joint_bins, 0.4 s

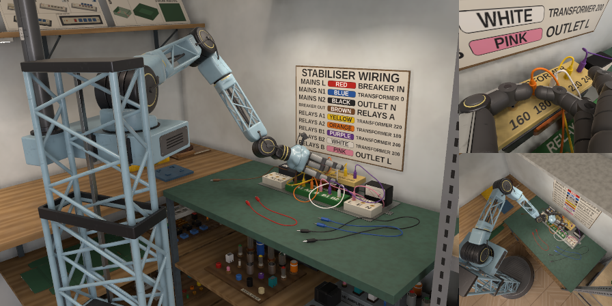R joints -10 76 -33 104 45 -42 112, 763 -384 938, 53 -77 -37, -82 -57 0, 3, tips 0 -17 160, 30 94 176, 0 9 159, -30 94 176. Torso joints 706. Camera -857 -792 1505, 85 45 -29, 45 -89 -5

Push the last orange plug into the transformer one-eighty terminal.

128 127 128 128 128 128 128 0 128 120 133 128 141 122 128 139 136 128 138 122 128
